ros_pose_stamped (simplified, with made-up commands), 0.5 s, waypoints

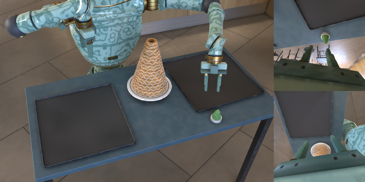R 429 -176 326, -1 -1 -100, -99 -17 1, 72. L 651 338 144, 45 -16 -88, 45 89 7, 43. Base. Camera 1516 -326 1084, -69 24 -68, 32 95 0
right_pose: {position: {x: 0.4294, y: -0.1764, z: 0.3260}, orientation: {x: 0.765, y: -0.644, z: -0.002, w: 0.008}}
right_gripper: {position: 0.0720}
left_pose: {position: {x: 0.6509, y: 0.3383, z: 0.1439}, orientation: {x: 0.234, y: 0.940, z: -0.026, w: 0.245}}
left_gripper: {position: 0.0435}
base: {forward: 0.0000, left: 0.0000, turn_left: 0.000}

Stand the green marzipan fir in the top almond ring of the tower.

right_pose: {position: {x: 0.4294, y: -0.1766, z: 0.3258}, orientation: {x: 0.765, y: -0.644, z: -0.002, w: 0.008}}
left_pose: {position: {x: 0.6787, y: 0.3599, z: 0.0891}, orientation: {x: 0.079, y: 0.950, z: -0.029, w: 0.300}}
